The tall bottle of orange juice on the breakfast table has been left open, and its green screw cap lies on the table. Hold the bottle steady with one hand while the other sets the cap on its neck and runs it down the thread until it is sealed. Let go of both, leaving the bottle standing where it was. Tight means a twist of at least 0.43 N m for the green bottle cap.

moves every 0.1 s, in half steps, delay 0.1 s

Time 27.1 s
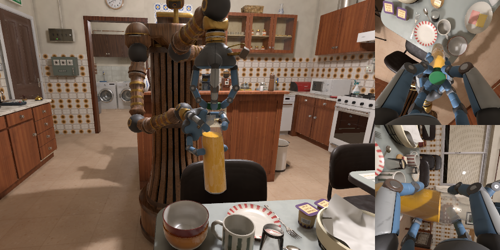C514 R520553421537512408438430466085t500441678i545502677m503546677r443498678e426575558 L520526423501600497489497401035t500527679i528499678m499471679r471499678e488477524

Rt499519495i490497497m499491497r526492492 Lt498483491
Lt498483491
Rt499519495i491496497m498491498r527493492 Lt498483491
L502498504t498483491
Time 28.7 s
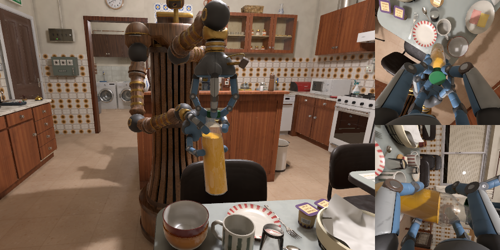C514 R520554421537512408438430466083t500441678i543496676m499544676r443498678e426575559 L520531423501600496489496401035t500527679i527499678m499472679r471500678e488479525

Lt498478488
Lt498478488m500534479
Lt498478487
Rt499519495m498496499r527492491 Lt498480489i473500485m500531482r522497489
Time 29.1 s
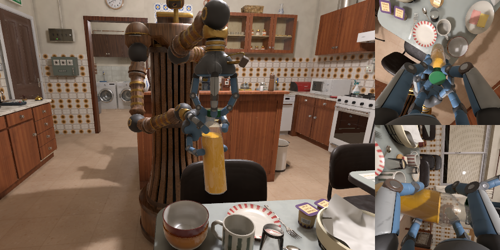C514 R520553421537512408438430466083t500442678i543496676m499544677r443498678e426575559 L520531423501600496489496401035t500526678i528499678m500472679r472500678e488479525

L500500504t498483491i477500487m500528484r519497491
L500502504t498483491m500529484
Lt498482490i475500486m500530482r521497490
Lt498479489i472500484m500533480r524497488
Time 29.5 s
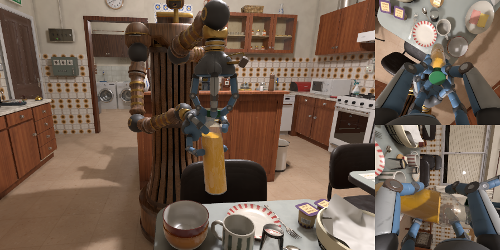C514 R520554421537512408438430466083t500442678i543496676m498544677r443498678e425575559 L519531423501600496489496401035t500527678i528499678m500472679r472499678e488479525

L502502502t498477487i469500481m500536477r527497485
Lt498476486i467501480m500538476r529497484
L502498504t498476486m500537477
Rt499519494i499500499m499497499 Lt498476486
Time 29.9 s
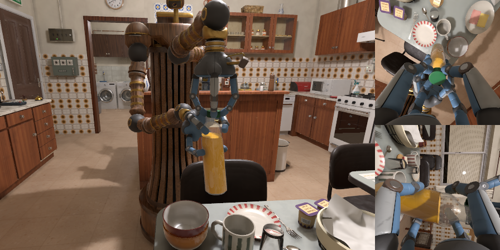C514 R520554421537512408438430466083t500442678i543496676m497544677r443498678e425575559 L519531422501600496489496401035t500526678i527499678m500472678r472499678e488479524

L504498504t498476486
L502498504t498476486
Rt499518495i498499500r526492492 L498498504t498476486
Lt498476486
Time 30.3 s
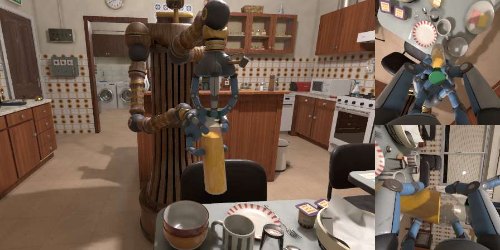C514 R520554421537512408438430466083t500442678i543496676m497544677r443498678e426575559 L520531423501600496489496401035t500526678i527499678m500472679r472499678e488479524

L501496506t498476486
Rt499519495i499500500 Lt498476486i468500480
L501500506t498481489i474500485m499531482r522497489
Rt499519495i499501500r527492491 L500502504t498483491i477500488m499528484r519498491
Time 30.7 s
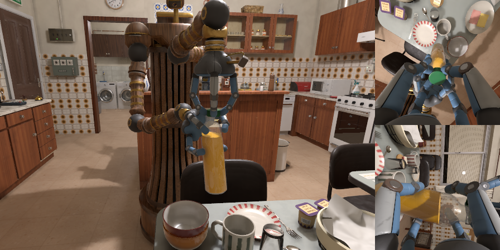C514 R520553421537512408438430466082t500442678i542495676m497544676r443498678e425575559 L519531423501600496489496401035t500526678i527499678m500472679r472499678e487479525

Lt498483491
R502494502 Lt498480490i474501486m500532481r523497489
L502502504t498478488i471501483m500535478r526497486
Lt498476486i468501481m500538476r529497484
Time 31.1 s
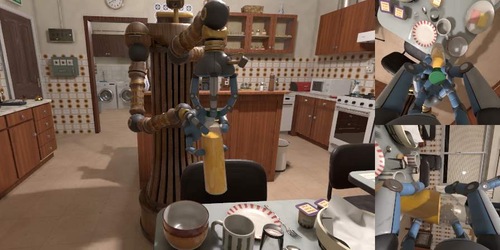C514 R520554421537512408438430466082t500442678i542496676m497543676r443498678e426575559 L519531423501600496489496401035t500527678i528499678m500472679r472500678e487480525

L502502502t498476486
L502500504t498476486m499537477
L504498504t498476486
Lt498476486
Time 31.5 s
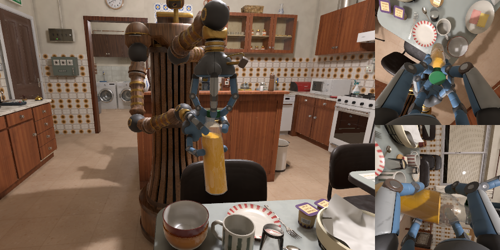C514 R520554421537512408438430466082t500442678i542496677m496543676r443498678e426575559 L519531423501600496489496401035t500526678i528499678m500472678r472500678e487480525

Lt498476486
L502502504t498476486
Lt498476486
L502504504t498476486
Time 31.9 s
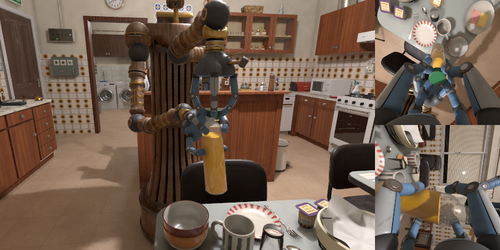C514 R520554421537512408438430466082t500442678i542496677m496543676r443498678e426575559 L519531423501600496489496401035t500526678i527499678m500472678r472500678e487480525

L502502502t498476486
L504498502t498476486
Lt498476486
L504502504t498476486
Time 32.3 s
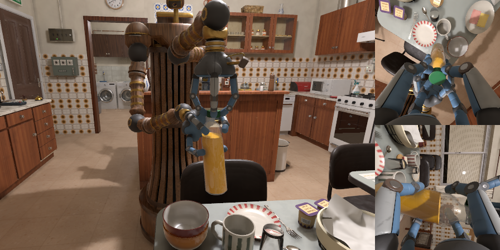C514 R520554421537512408438430466082t500442678i542496677m496543676r443498678e426575559 L519531423501600496489496401035t500526678i527499678m500472678r472500678e488480525

Rt499518495m500499499r526492491 Lt498476486
L502504504t498476486
Lt498476486
L504500502t498476486
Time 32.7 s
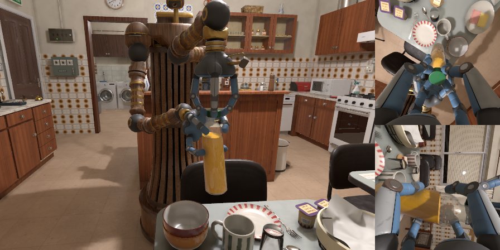C514 R520554421537512408438430466082t500442678i542495677m497543676r443498677e426575559 L520531423501600496489496401035t500526678i527499678m500472678r472500678e488480525

Rt499519494m500499500r527492491 L502498500t498476486i468500481
L502500502t498476486
Rt499518495i499501499m500498500r525492492 L502502504t498476486
Lt498476486
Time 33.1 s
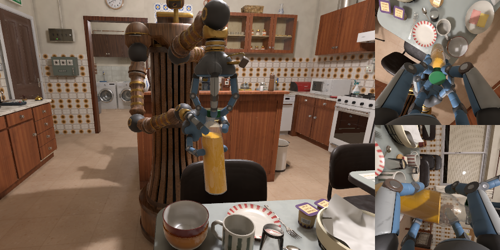C514 R520554421537512408438430466083t500442678i542496677m496544676r443498677e426575559 L520531422501600496488496401035t500526678i527499678m500472678r472500678e488480524

Lt498476486
Rt499519495r526492492 L504502502t498476486
L502500500t498476486
L500498500t498476486
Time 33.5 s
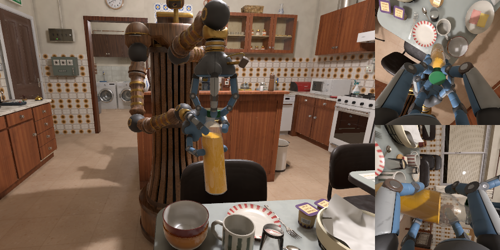C514 R520554421537512408438430466082t500442678i542496676m496544677r443498677e426575559 L519531422501600496488496401035t500526678i527499678m500472678r472500678e488480524

Rt499518495i499501500r525492492 L502498502t498476486
L501498506t498476486
L499498506t498476486
L500496504t498476486
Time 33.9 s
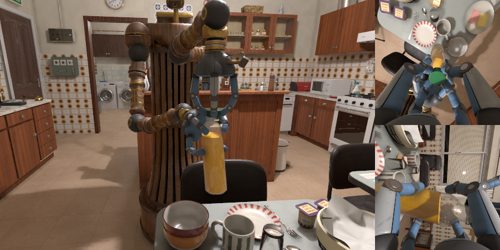C514 R520554421537512408438430466082t500442678i543496676m496544677r443498677e426575559 L519531422501600496488496401035t500526678i527499678m500472678r472500678e488479524

L499496506t498476486
Lt498478487i471501483m499535479r527497486
Rt499519495m501498499r527491491 L500500504t498483491i477501488m498528485r520498491
L502502502t498483491
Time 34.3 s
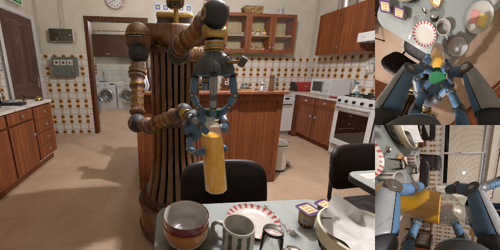C514 R520553421537512408438430466082t500442678i543496676m496544677r443499677e426575559 L519531423501600496489496401035t500526678i527499678m500472679r472500678e488480525

Rt499518495r526491491 Lt498483491m499529484r520497490
Rt499518495r525491492 L502502504t498480489i474501486m499532481r524497488
Lt498478487i471501483m499535478r527497485
Lt498476486i468501481m499538476r530497483
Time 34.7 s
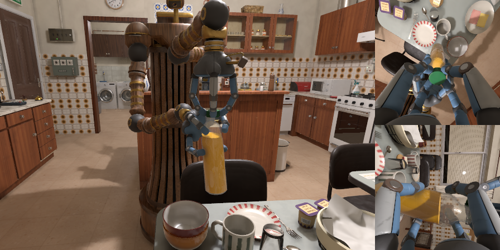C514 R520554421537512408438430466082t500442678i543496676m496544677r443499677e426575559 L519531422502600496489496401035t500527678i527499678m499471679r471500679e488480525

Rt499518495r526492492 L501498506t498476486
L501498508t498476486m499537477
L501498506t498476486
Rt499518495m501498500r527491491 L503496506t498476486
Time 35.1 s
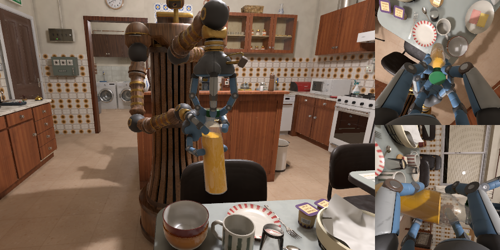C514 R520554421537512408438430466082t500442678i543496676m497544676r443499677e426575559 L519531423501600496489496401035t500526678i527499678m499472679r472500678e487480525

Lt498476486
L502500504t498481489i475501486m499531482r523497488
Rt499518495r525491492 L500502502t498483491i478501488m499528484r520497490
Lt498483491
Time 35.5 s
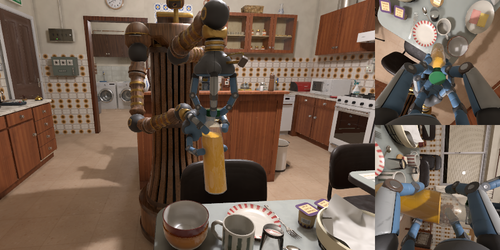C514 R520553421537512408438430466082t500442678i543496677m497544677r444499677e426575559 L519531423501600496489496401035t500526678i527499678m499472679r472500678e487480525

L502502504t498480489i474501486m499532481r523497488
Lt498478487i471501483m499535478r527497485
Lt498476486i468501481m499538476r530497483
L504500504t498476486
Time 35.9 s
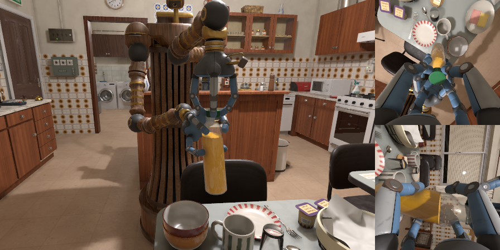C514 R520554421537512408438430466082t500442678i543496677m497544677r443499677e426575559 L519531423501600496489496401035t500526678i527499678m499472679r472500678e487480525

L506498505t498476486m499537476
Rt499518495r526491491 Lt498476486
L504496504t498476486
L506496503t498476486
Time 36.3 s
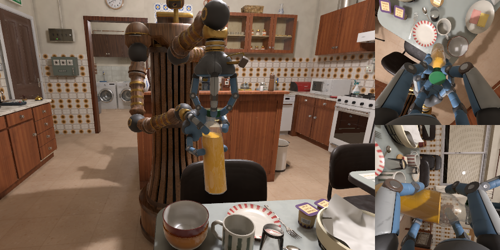C514 R520554421537512408438430466082t500442678i543496677m497543677r444499677e426575559 L519531423501600496489496401035t500526678i527499678m499472679r472500678e487480525

Rt499517495i498501499r524491492 L506498503t498478487i471501483m499535478r527497485
L502502504t498482490i476501487m499529483r522496489
L502502504t498480489i473501485m499532481r525496487
Rt499518495r525491492 Lt498477487i470501482m499537477r528497484
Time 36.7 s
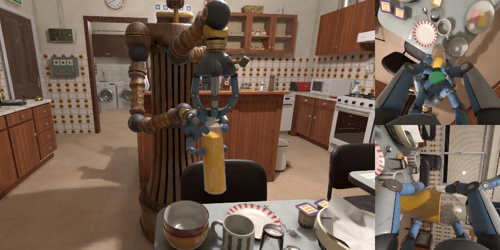C514 R520554421537512408438430466082t500442678i543496677m498543677r444499677e426575559 L520531423501600496489496401035t500526678i527499678m499471679r472500678e487480525

L502500502t498476486i468501481m499538475r530497483
Lt498476486m499537476
L504498502t498476486
L506498501t498476486
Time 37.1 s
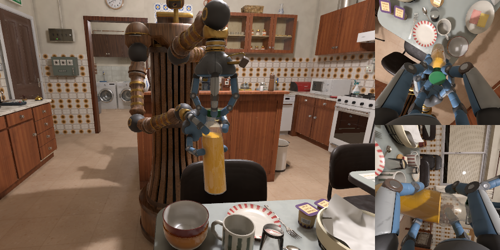C514 R520554421537512408438430466082t500442678i543496677m498543677r444499677e426575559 L520531423501600496489496401035t500526678i527499678m499472679r472500678e488480525

L504496500t498476486
Lt498476486
L502498502t498476486
Rt499518495r524490492 L502500502t498476486
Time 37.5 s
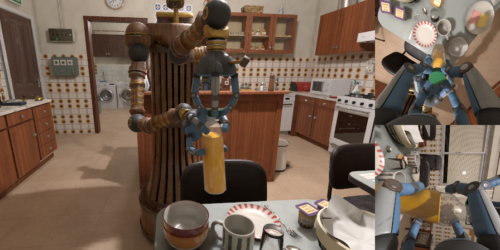C514 R520553421537512408438430466082t500442678i543496677m498543677r444499677e426575559 L520531423501600496489496401035t500526678i527499678m499472679r472500678e488480524

L502502502t498476486
Lt498476486
L502500504t498476486
L501500506t498477486
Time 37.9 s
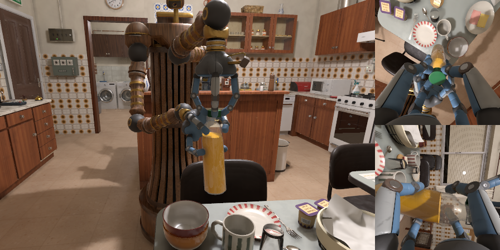C514 R520554421537513408438430466082t500442678i543496677m497544677r444499677e426575559 L520531422501600496488496401035t500526678i527499678m499471679r472499678e488480524

L502498504t498476486
L500498500t498476486m500537476
Lt498477486i469502481
L500496500t498477486
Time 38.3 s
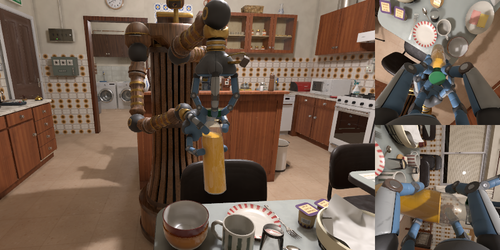C514 R520554421537512408438430466082t500442678i543496677m497544677r444499677e426575559 L520531422501600496489496401035t500526678i527499678m500471679r472499678e489480524

Lt498477486m499537476
L500498502t498478488i471501483m499535478r527497485
L500502504t498483491i477501488m498528484r520497490
Lt498483491
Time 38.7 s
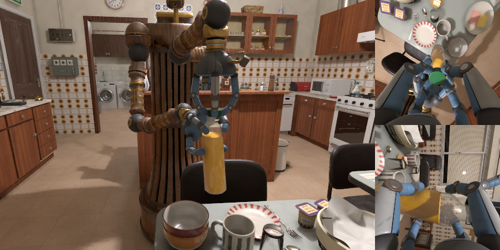C514 R520553421537512408438430466082t500442678i543496677m497544677r443499677e426575559 L520531422501600496489496401035t500526678i528499678m500471679r472499678e489480524

Lt498481490i474501486m498532481r523497488
L502502504t498479488i471501483m499536478r527497486
Lt498477486i468501481m499538475r530497483
L500498504t498477486
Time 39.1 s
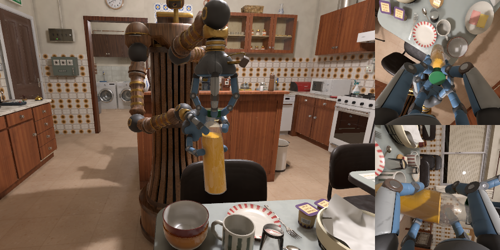C514 R520554421537512408438430466082t500442678i543496676m497544677r443499677e426575559 L520531422501600496489496401035t500526678i528499678m500471679r472499678e489480524

Lt498477486m498537476
L500500504t498477487
L500502504t498477487
Rt499519495r526491493 Lt498477487
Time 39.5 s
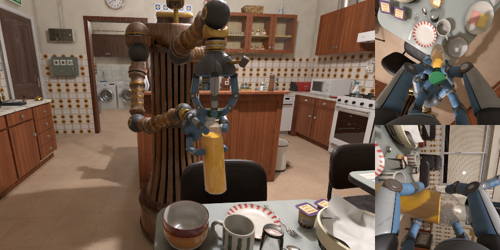C514 R520554421537512408438430466082t500442678i543496676m497544677r443499677e426575559 L520531422501600496489496401035t500526678i527499678m500471678r472499678e489480524

L502502504t498477487
L500502504t498477487
Rt499519495r527491491 L498500504t498477487
L500498504t498477487
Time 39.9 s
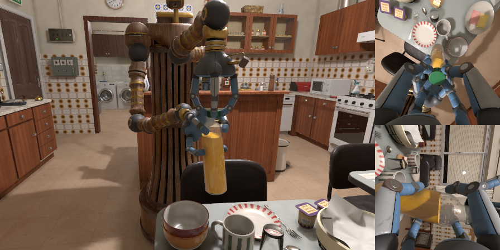C514 R520554421537512408438430466082t500442678i543496676m497544677r443499677e426575559 L519531422501600496489496401035t500526678i527499678m500471678r472499678e489480524

L502500504t498477487
Rt499518495i499501500r526491492 L502502504t498477487
L502504504t498477487
Lt498477487
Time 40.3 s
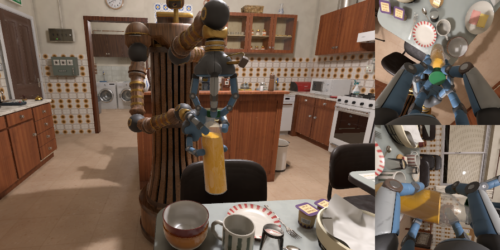C514 R520554421537512408438430466082t500442678i543496676m496544677r443499677e426575559 L519531422502600496489496401035t500526678i527499678m500472678r472499678e489480524

Rt499519495r527491492 L500502504t498477486
L498500504t498477486
Lt498477486
Lt498477487
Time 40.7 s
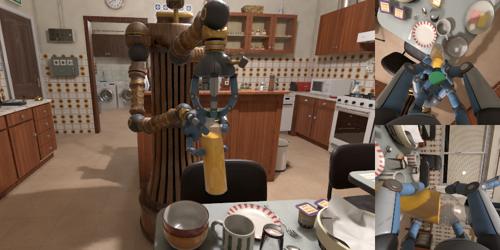C514 R520554421537512408438430466082t500442678i543497676m496544677r443498677e426575559 L519531422502600496489496401035t500526678i527499678m500472678r472499678e489480524

L501502506t498477487
L501504506t498477487
L500504504t498477486
L498502504t498477486
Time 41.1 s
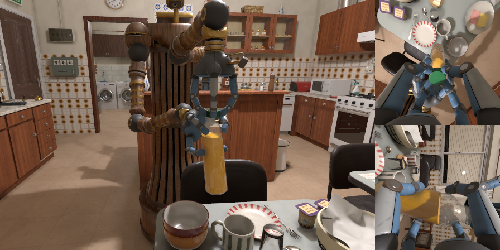C514 R520554421537512408438430466082t500442678i542497676m497543677r443498678e426575559 L519531422502600496489496401035t500526678i527499678m500472678r472499678e488480524

L499500506t498477486
Lt498477486
Rt499518495i492504496r526490492 Lt498477486
L502504504t498477487
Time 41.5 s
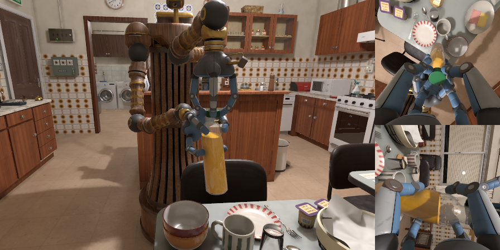C514 R520554421537512408438430466082t500442678i542497676m497543677r443498678e426575559 L519531422502600496489496401035t500526678i527499678m500472678r472499678e488480524

Lt498477487
Rt499519495i494501497m502499499r525491492 L502504504t498477486i469501481
Rt499518496m502499500 L499500506t498477486
L502498504t498477487r529497484
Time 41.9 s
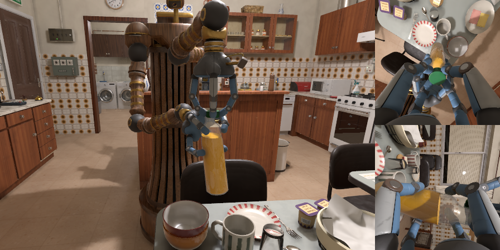C514 R520554421537512408438430466082t500442678i540498675m497544677r442498678e426575559 L519531422502600496489496401035t500526678i527499678m499472678r472500678e488480525

Rt499519495i495499498m502499500 L502500502t498477487
L502504502t498477487
L502504504t498477487
L502504504t498477487
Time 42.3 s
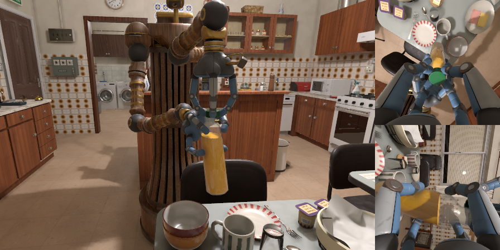C514 R520554421537512408438430466083t500442678i540497675m498544677r442498678e426575559 L519531423502600496489496401035t500526678i527499678m499472678r472500678e488481525

Rt499518495i495498498m501500500r527492492 L502504504t498477487
L502504504500500500500t498477487
Rt499519495i495498498 L502504504502500498500t498477487
Lt498477487
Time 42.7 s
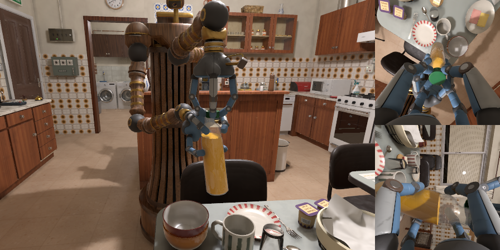C514 R520554421537512408438430466083t500442678i540497675m498544677r442498678e426575559 L519532423501600496489496401035t500526678i527499678m499472678r472500678e488481525

L502504502502500500500t497477487
Rt499519495i496498499r528493492 L502502502504500500500t497477487
Lt497477487m499537477
L502502504502500500500t497477487r529496484
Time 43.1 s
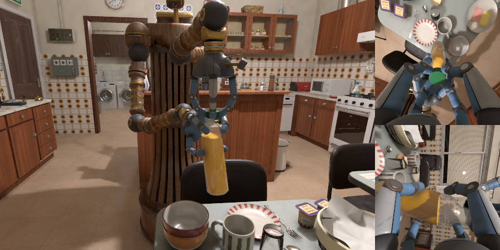C514 R520554421537512408438430466083t500442678i539495674m498544677r442498678e426575559 L519532423502600499489499401035t500526678i527499678m499472678r472500678e490480523

Lt497477487i469502482
L501498506t497477487
Rt499520494i498499499r529493491 Lt497477487
Rt499519495i499501500m502486494r528495492 L502498502t497477487
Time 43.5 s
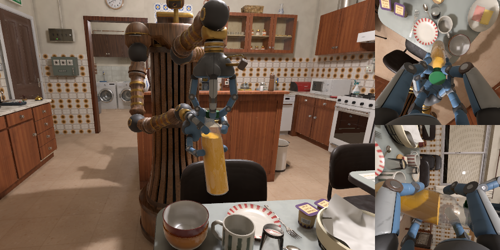C514 R520554421537512408438430466083t500442678i539494674m498544677r442498678e426575559 L519532423502600500489500401035t500526678i527499678m499472678r472500678e491479523

Lt497477487
Rt499518495i498501499m503494497r528493492 L504498502t497477487r530496483
Rt499517496 L500496502t497477487r530497483
L498496504t497477487
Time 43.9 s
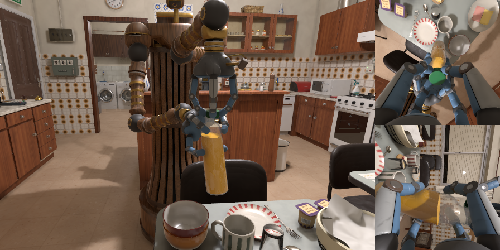C514 R520554421537512408438430466081t500442678i539494675m500542676r442498678e426575559 L519531422502600500489500401035t500526678i527499678m500472678r472499678e491479523

Rt499517495m500494497r526492492 L497500506t497478488i471501483m499535478r528497484
Rt499518495 L500502504t498484492i478501488m498528484r520497490
L502502504t498482491i476501487m498530483r522497489
Lt498480489i473501485m498534480r525497487
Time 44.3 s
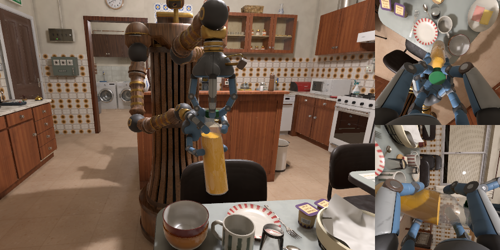C514 R520554421537512408438430466081t500442678i539493674m500543676r442499678e426575559 L518531422502600500489500401035t500527678i528499678m500472678r472499678e491479523

Rt499518495i498502500m499494498 L502500502t498477487i470501482m498537476r528497484
L502502502t498476486i468501481m498538475r530497483
L501500506t498476486m498537476
L501498508t498476486
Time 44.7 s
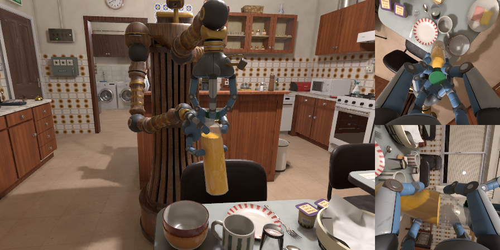C514 R520554421537512408438430466081t500442678i539494675m499543676r442499678e426575559 L518532422502600500489500401035t500527678i527499678m499472678r472500678e491479523

L500498504t498476486
L500500502t498476486
Rt499518495i499502499m498494498 L502502502t498476486
L502504502t498476486
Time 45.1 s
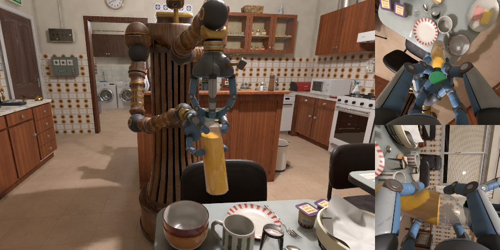C514 R520554421537512408438430466081t500442678i539494675m499543676r442499678e426575559 L518531423502600500489500401035t500527678i527499678m499472678r472500678e491479523

Lt498476486
L503502506t498476486i469501481
L503498508t498476486
L502498504t498476486
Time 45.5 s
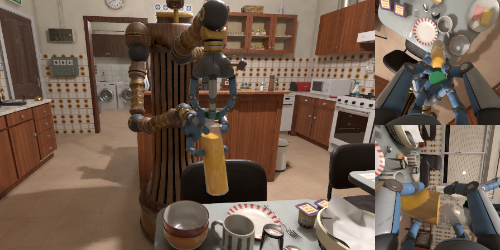C514 R520554421537512408438430466081t500442678i539494674m498542675r442498678e426575559 L518532423502600500489501401035t500527678i527499678m499472678r472500678e491480523

L502502502t498476486r530496483
Lt498476486
Rt499518495i499503500m498495498r527492492 Lt498476486
L502502504t498476487m499536477
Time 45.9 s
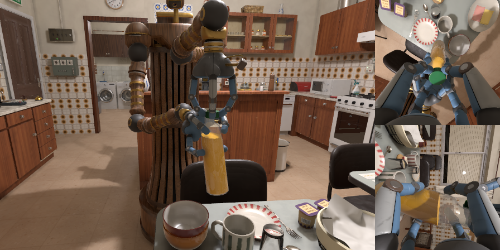C514 R520554421537512408438430466081t500442678i540494674m498542675r442498678e426575559 L518532423502600500489500401035t500527678i527499678m499472678r472500678e491480523

Lt498476487
Lt498476486
Lt498476486
R500500504 Lt498476486
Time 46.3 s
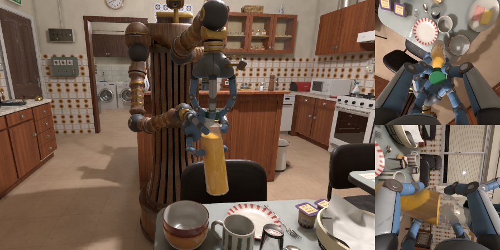C514 R520554421537512408438430466081t500442678i540496675m497542675r442498678e426575559 L518532423502600500489500401035t500526678i527499678m499472678r472500678e491480523

R502508504500500500500 Lt498476486
R502520504504500502500 Lt498476486
R504530504506500503500 Lt498481489i475501486m499531482r524496487
R504536502509500505500t499518495i498500499r526492492 Lt498483491i478501489m498528485r520496490
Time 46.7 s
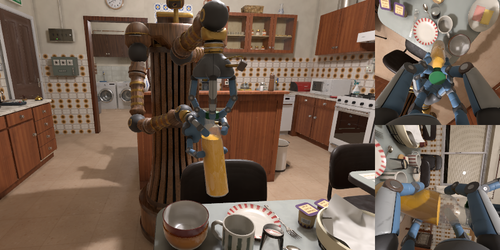C514 R520556421537513408438429465081t500442678i540496675m497542675r442499678e426575559 L518532423502600500489500401035t500526678i527499678m499472678r472500678e491480523

R506536503513500508500 Lt498483491
R506534503515500508500 Lt498483491m498529483
R508534503515500510500 Lt498483491
R508532503515500510500 Lt498483491
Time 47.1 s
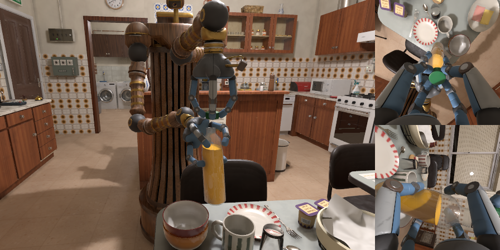C514 R521565421536523410441430459080t500442678i540496674m497542675r442499678e426574558 L518532423502600500489500401035t500527678i528499678m499471679r472499678e491480523

R510530503513500508500 Lt498483491
R510526503511500505500 Lt498483491
R508520503509500505500e500488478 Lt498483491
R504512502t499518495i499500500m500496499r527492492e498490482 Lt498483491
